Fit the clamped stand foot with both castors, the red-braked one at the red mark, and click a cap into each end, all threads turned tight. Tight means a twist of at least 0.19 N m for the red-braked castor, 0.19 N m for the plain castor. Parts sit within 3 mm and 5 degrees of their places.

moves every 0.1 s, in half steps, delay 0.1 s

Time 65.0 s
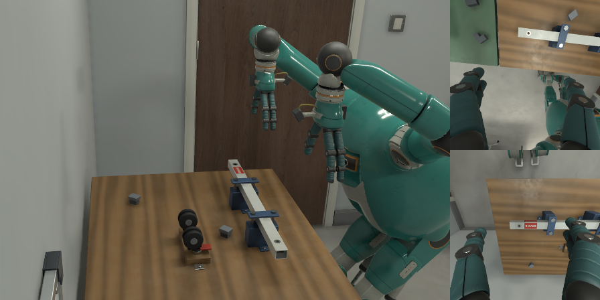C523 R534630622499600501527501404126t500425646i512574647m488574647e537586695 L562618517500600499473501596126t500575645i512426647m488426647e628595507

hold
B501501500
B503505501
B506511502
B510516503
B513521503
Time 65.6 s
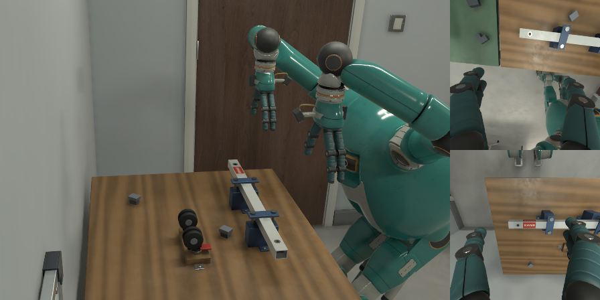C523 R533630620499600500527501404126t500425646i512574647m488574647e536586692 L561618515500600499472501596126t500575645i512426647m488426647e627595505

B515525504
B517529505
B518532505
B520534505
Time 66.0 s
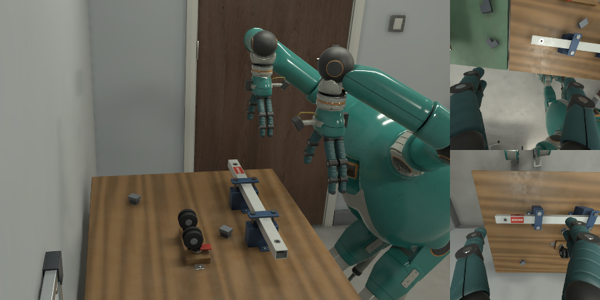C523 R530630606499600501528501404126t500425646i512574647m488574647e532586679 L560618502500600499471501596126t500575645i512426647m488426647e626595493

B521535506
B521536506
B521536506
B520535506
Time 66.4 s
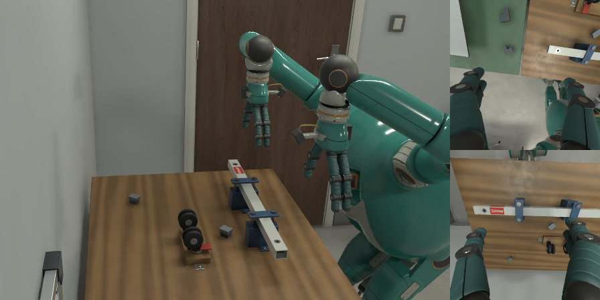C523 R526630584499600501530501405126t500425646i512574647m488574647e526586655 L557619480500600499469501595126t500575645i512426647m488426647e623595470

B519533505
B518530505
B516527504
B514523504
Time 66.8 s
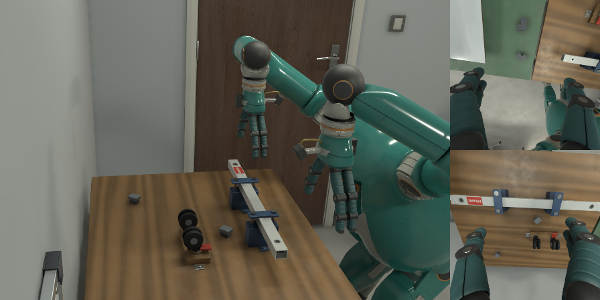C523 R523630566499600501532501405126t500425646i512574647m488574647e522586638 L556619463500600499468500595126t500575645i512426647m488426647e622595455

B511519503
B508514502
B505509501
hold
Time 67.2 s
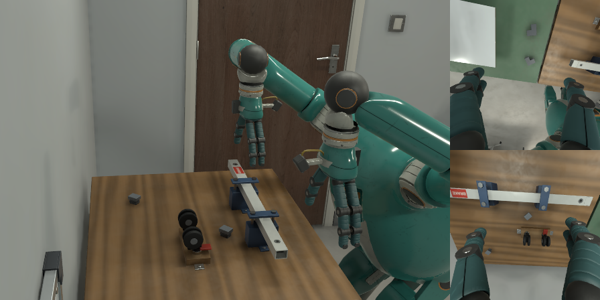C523 R521630557499600501533501405126t500425646i512574647m488574647e520586630 L555619454500600500467500594126t500575645i512426647m488426647e622595448

hold
hold
hold
hold
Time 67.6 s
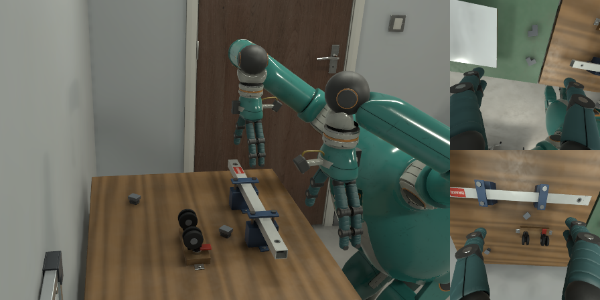C523 R521630557499600501533501405126t500425646i512574647m488574647e520586629 L555618453500600499467501594126t500575645i512426647m488426647e622595447

R480520483500502500500t500503500i500497500m500497500
R461540466500506500500t500512500i500489500m500489500
R446560443500508500500i500488500m500488500
R438570425498508499500t500510499i500489499m500489499
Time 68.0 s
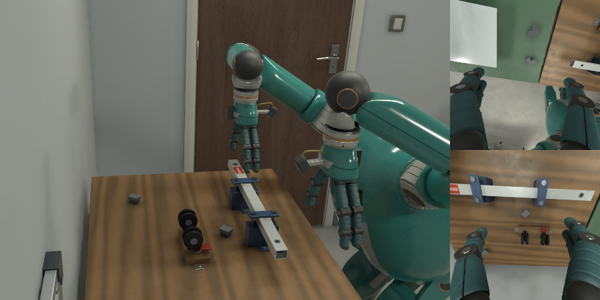C523 R517634553500600501531501405124t500429646i512570647m488570647e519589626 L555618453500600499467501594126t500575645i512426647m488426647e622595447

R429574420498508499500t500507499i500490499m500490499e492540421
R425570422499508502500t500506500i500489500m500489500
R427564426499508502500t500506500i500488500m500488500
R430560434499506502500t500506500i500487500m500487500
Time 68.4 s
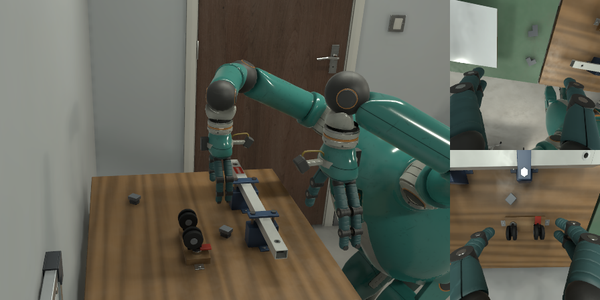C523 R502650536501600501525501403098t500441645i512556646m488556646e516598609 L555618453500600499467501594126t500575645i512426647m488426647e622595447

R447550448499504502500t500507500i500488500m500488500
R465536464t500508500i500488500m500488500
R482518481t500509500i500488500m500488500
Rt500509500i500488500m500488500
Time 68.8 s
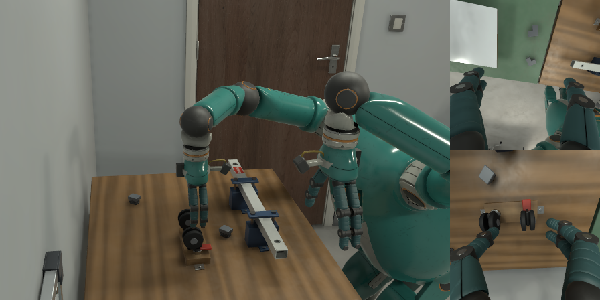C523 R490661525501600501521501402076t500448646i512542647m488542647e519608593 L555619453500600499467501594126t500575645i512426647m488426647e622595447

R500500500499502502500t500509500i500495500m500495500
Rt500509500i500495500m500495500
Rt500511500
Rt500501500i500499500m500499500
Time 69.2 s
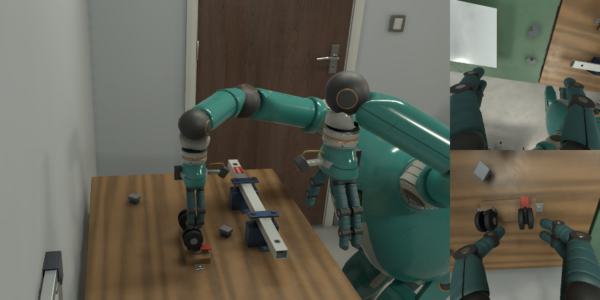C523 R490661524500600500521500402056t500459646i512532647m488532647e519609592 L555618453500600499467501594126t500575645i512426647m488426647e622595447

Rt500511498i500490498m500490498
Rt500501500i500499500m500499500
Rt500505500
R501506496500498500500t500502501
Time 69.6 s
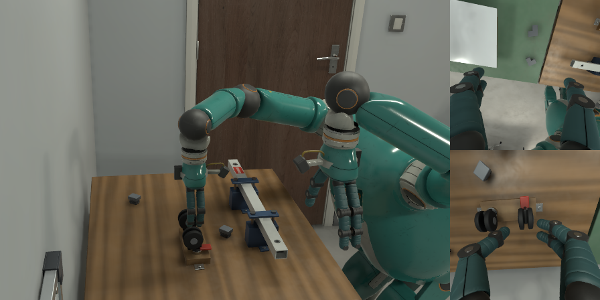C523 R490661524500600500520500402041t500468645i512526646m488526646e519609593 L555618453500600499467501594126t500575645i512426647m488426647e622595447

R505520488500496500500
R506538487500496500500
R504556493e496520502
R500554500t500505500i500495500m500495500
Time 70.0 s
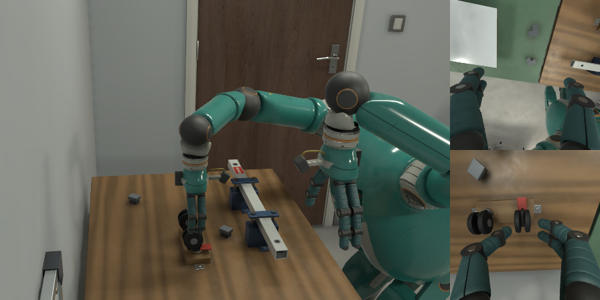C523 R490666522500600500523500403043t500469646i512529647m488529647e519611591 L555618453500600499467501594126t500575645i512426647m488426647e622595447

R499538502
R500520500t500506500i500495500m500495500
Rt500506500i500495500m500495500
Rt500501500i500495500m500495500
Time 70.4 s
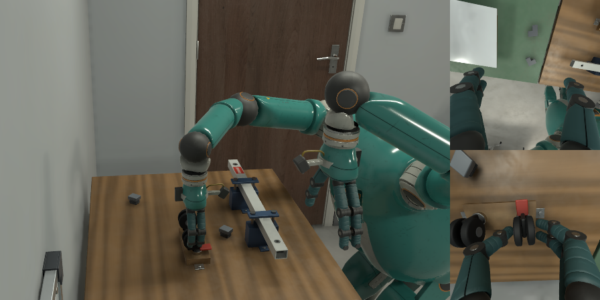C523 R490675522500600500523500403034t500474646i512525647m488525647e518615592 L555618453500600499467501594126t500575645i512426647m488426647e621595447

Rt500499500i500495500m500499500
Rt500505498i500498499m500497499
Rt500515495i500493497m500492497
Rt500523491i500488495m500486495
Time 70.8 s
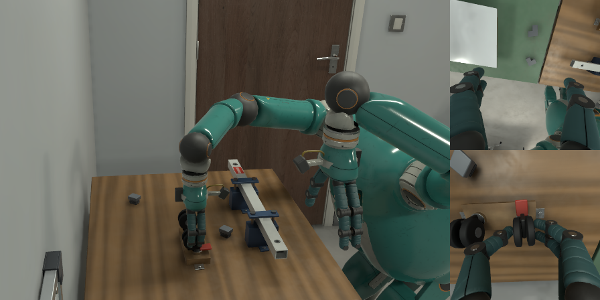C523 R490675522500600500523500403031t500474646i512522647m488523647e518615592 L555618453500600499467501594126t500575645i512426647m488426647e621595447

R500496500t500523491i500485495m500484494
R500490500
R500480500t500521492i500484495m500483494
R500468500
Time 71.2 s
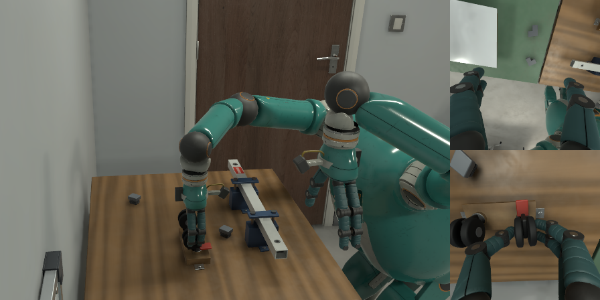C523 R490673522500600500523500403028t500477645i512522646m488522646e518614592 L555618453500600499467501594126t500575645i512426647m488426647e621595447

R504450517
R510426543
R515414571e486438578
R519422588
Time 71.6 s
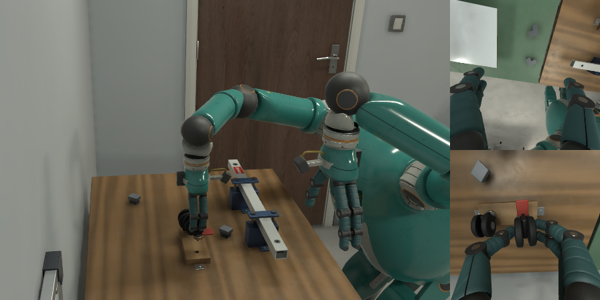C523 R491663526500600500523500403028t500477645i512522646m488522646e517608597 L555619453500600499467500594126t500575645i512426647m488426647e621595447

R520436596
R521450603
R519462609e498474612
R515474614e505480613
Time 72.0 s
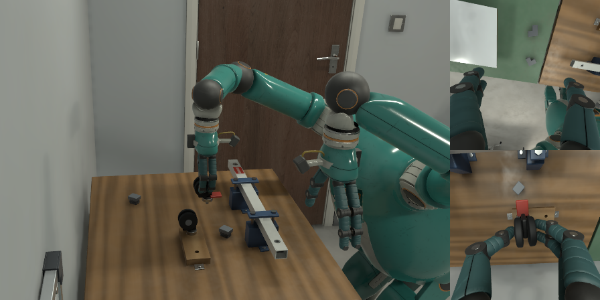C523 R496648547500600500523500403028t500477645i512522646m488522646e514598619 L555619453500600499467500594126t500575645i512426647m488426647e622595447

R511486615e509492614
R507496617e514502612
R504502617e521508611
R503506616e527514606
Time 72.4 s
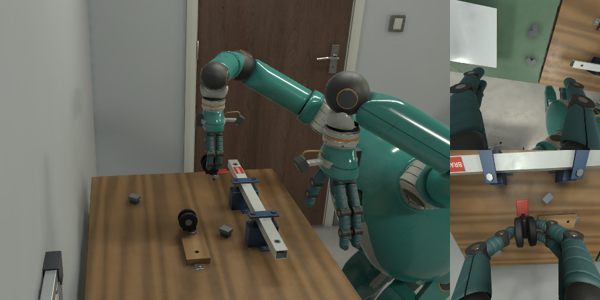C523 R498644573500600499523500403028t500477645i512522646m488522646e516596645 L555618453500600499467500594126t500575645i512426647m488426647e622595447

R503510616e536516602
R501512618
R501512612
R499512605
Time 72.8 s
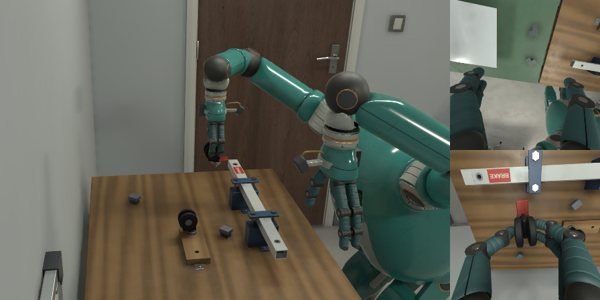C523 R499646599500600500523500403028t500477645i512522646m488522646e524599668 L555619453500600499467500594126t500575645i512426647m488426647e621595447

R501512588
R502512565
R501508538
hold
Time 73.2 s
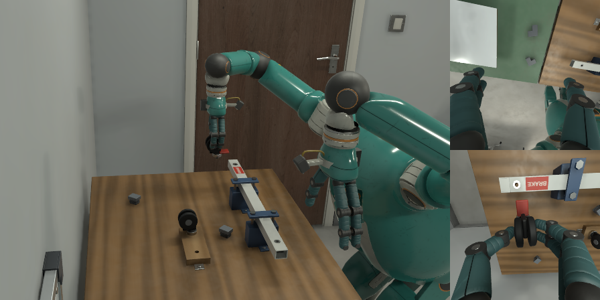C523 R499649618501600500523499403028t500477645i512522646m488522646e533604683 L555618453500600499467501594126t500575645i512426647m488426647e622595447

R500500503502500501500
hold
hold
R523502507497500500500
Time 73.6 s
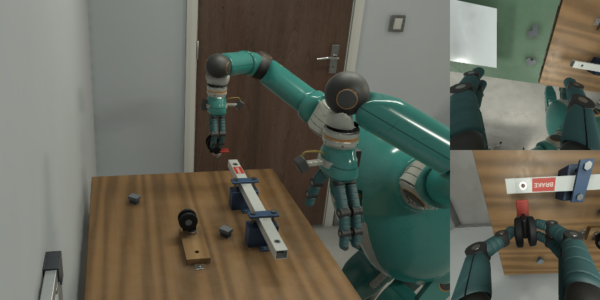C523 R499650620500600500523500403028t500477645i512522646m488522646e535605685 L555619453500600499467501594126t500575645i512426647m488426647e621595447

R548506512492502501500
R558512516489502501500
R557516517490502502500
R542516513493502502500
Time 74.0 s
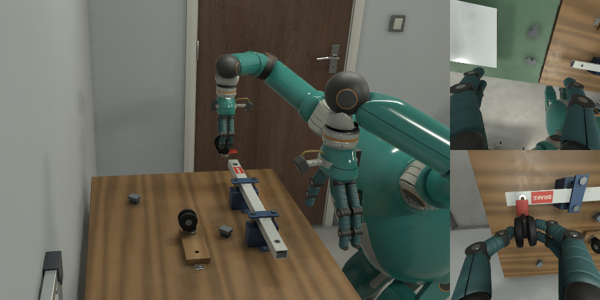C523 R509652623499600494522495403028t500477645i512522646m488522646e544608693 L555618453500600499467501594126t500575645i512426647m488426647e621595447

R526516507496502499500
R511510502
R503504500498500499500
hold
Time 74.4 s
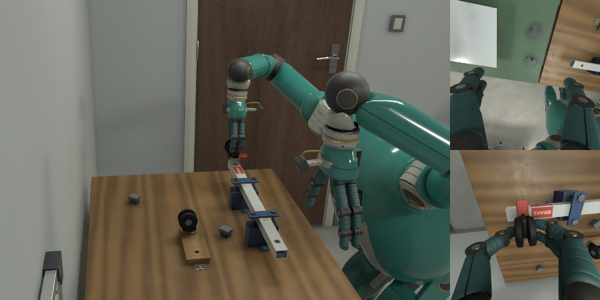C523 R514655624498600491521492403028t500477645i512522646m488522646e547609696 L555618453500600499467501594126t500575645i512426647m488426647e621595447

hold
R502504501
R502510501
R499514502
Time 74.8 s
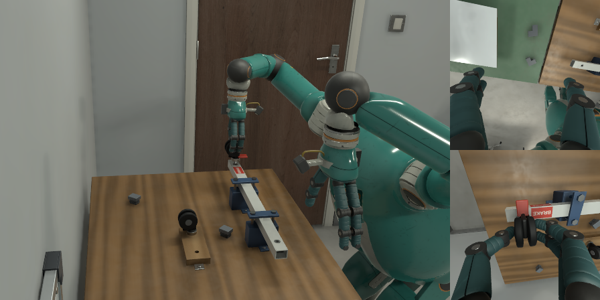C523 R514655624499600491521491403028t500477645i512522646m488522646e547609696 L555618453500600499467501594126t500575645i512426647m488426647e621595447

R499516502
R502512501500508500500
R502506504500522500500
R505506507501556498500
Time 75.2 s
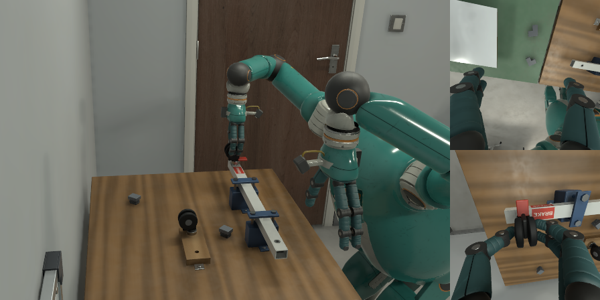C523 R514657624498600491516491402028t500477645i512522646m488523646e548609697 L555619453500600499467501594126t500575645i512426647m488426647e621595447

R508506509501584498500
R508498507501562498500
R507492504
R506492502t500519493i500483494m500482494
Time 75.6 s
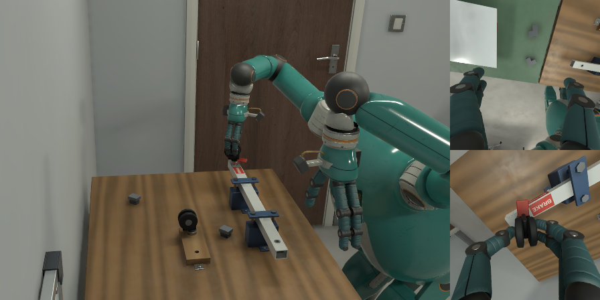C523 R514657625494600493475491404028t500478645i512522646m488523646e549609697 L555619453500600499467501594126t500575645i512426647m488426647e621595447

R506492502
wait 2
R506494502t500510497i500491497m500490497
R507496501501500498500t500499500i500499500m500499500
R507496495508500494500t500498500i500501500m500501500
R512496486515500489500t500497500i500502500m500502500
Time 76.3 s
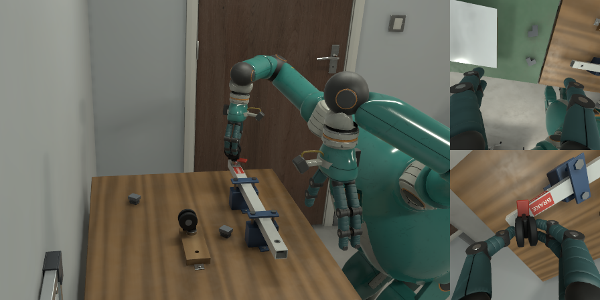C523 R514657625495600493473492404030t500477645i512524647m488524647e548609697 L555618453500600499467501594126t500575645i512426647m488426647e621595447

R534498479511500491500t500497500i500504500m500503500
R550500467t500492500i500508500m500508500e485484484
R536500434t500488500i500511500m500510500
R503500405500502500500
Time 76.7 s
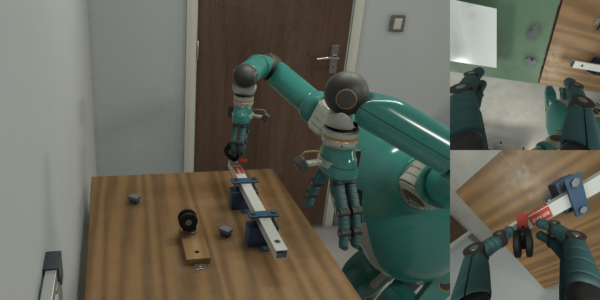C523 R522657619500600500472500404041t500471645i512529647m488529647e539605689 L555618453500600499467501594126t500575645i512426647m488426647e622595447

R445502423500506500500t500494500
R401500467500512500500
R406500535498514499500
R442500588499516502500m500501500
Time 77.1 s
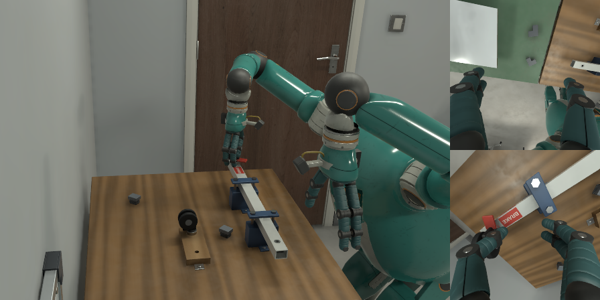C523 R512657606500600501468501405056t500463645i512535647m488535647e529603678 L555619453500600499467501594126t500575645i512426647m488426647e622595447

R507500599499518502500
R564500579500516500500
R589500519502518501500
R583500456502518501500
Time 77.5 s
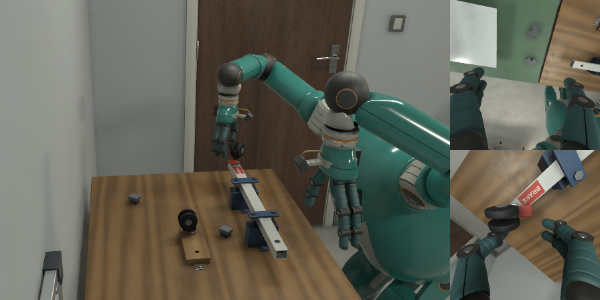C523 R511657624501600500457500410055t500464645i512536647m488536647e541607692 L555618453500600499467501594126t500575645i512426647m488426647e622595447

R532502414501518498500e445472444
R473502405500520497500
R421500445498520499500
R395500499499520502500t500502500
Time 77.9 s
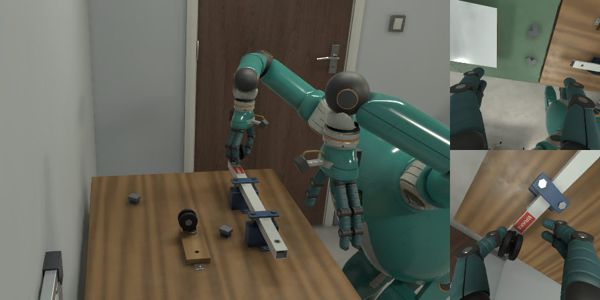C523 R518657609500600501444500417057t500461646i512536647m488536647e533603682 L555619453500600499467501594126t500575645i512426647m488426647e622595447

R416500560499522502500
R463502600500522500500
R528502599500520500500
R580500564499520502500
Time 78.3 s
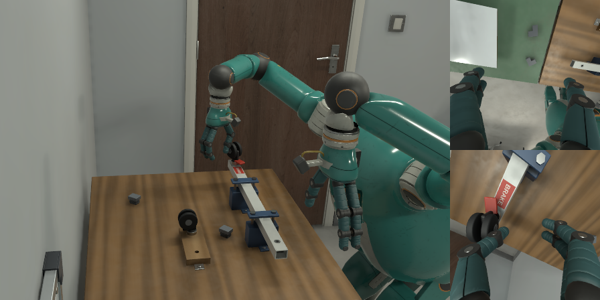C523 R503657621501600500430501429054t500465645i512536647m488536647e539607690 L555619453500600499467501594126t500575645i512426647m488426647e621595447

R592500498500522500500
R572500438501522498500t500498500
R512500410501522498500e437470438
R453500414500522500500t500499500
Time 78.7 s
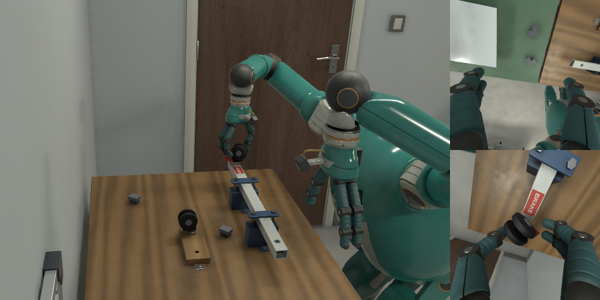C523 R519657618500600500419500441056t500462646i512536647m488536647e537605687 L555618453500600499467501594126t500575645i512426647m488426647e622595447

R411500465500522500500
R400502524498522499500t500501500
R433502580499522502500
R487502610500522503500t500501500
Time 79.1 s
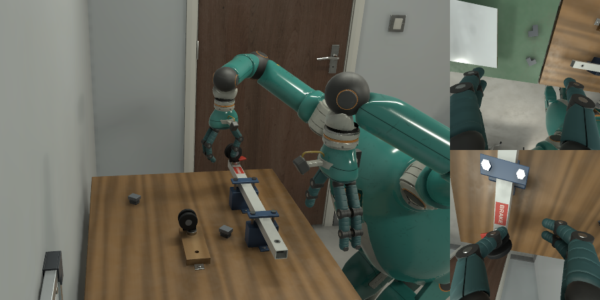C523 R501657614501600500410501456056t500462646i512536647m488536647e533606684 L555619453500600499467501594126t500575645i512426647m488426647e622595447

R552502590500520500500
R595500543500520500500
R590500475502522501500
R557500425500522500500
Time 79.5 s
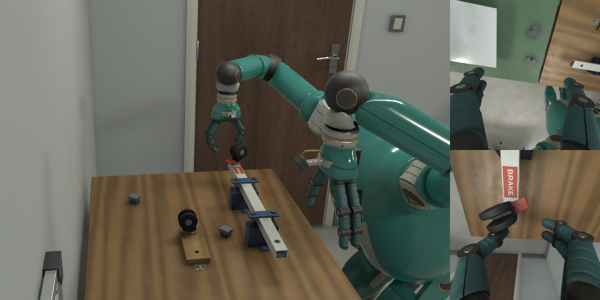C523 R510657629500600500405500469055t500464645i512536647m488536647e545609695 L555618453500600499467501594126t500575645i512426647m488426647e622595447

R492500411500520497500e435472438
R437502429500520497500
R407500485500520500500
R408502548499520502500
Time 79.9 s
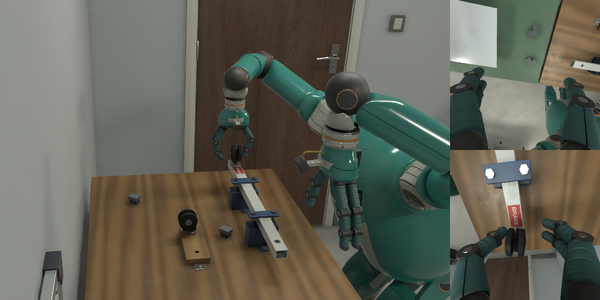C523 R508658613501600500401501487057t500462646i512536647m488536647e533604683 L555619453500600499467501594126t500575645i512426647m488426647e621595447

R456502594499520502500
R515500608500518500500
R572500573502516501500
R602500517502516501500
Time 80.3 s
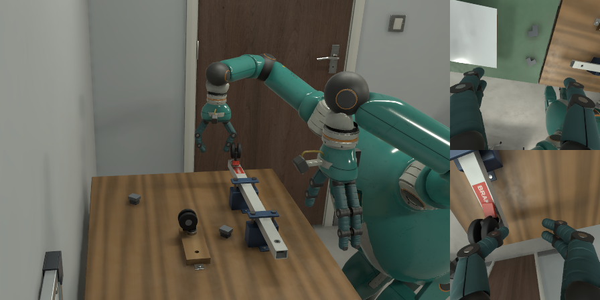C523 R501658629501600500400501500055t500464645i512536647m488536647e541608692 L555619453500600499467501594126t500575645i512426647m488426647e621595447

R583500456500516500500t500498500
R542502415500516500500
R496502425501516498500t500498500
R467500456500514497500e459482462
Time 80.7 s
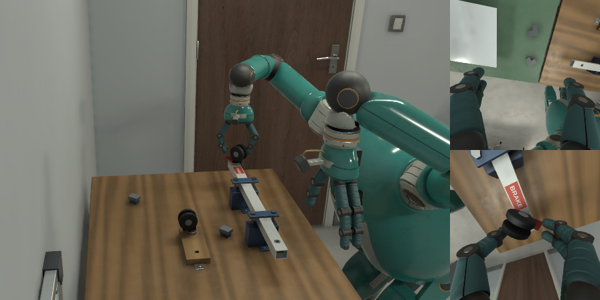C523 R517658623499600500401499513056t500463645i512536647m488536647e543608693 L555618453500600499467501594126t500575645i512426647m488426647e621595447

R472500484498508499500
R490500496t500501500
Rt500501500
hold
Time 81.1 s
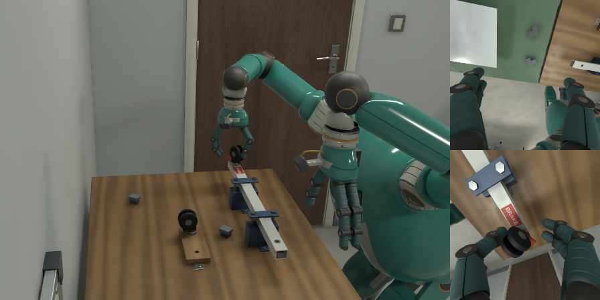C523 R512658617500600500402500519057t500462645i512536647m488536647e537605687 L555618453500600499467501594126t500575645i512426647m488426647e621595447

R501500498500496500500t500501500
R514500493500478500500
R526502488500456500500t500503500i500498500m500498500
R532504496500440500500t500505499i500496499m500496499
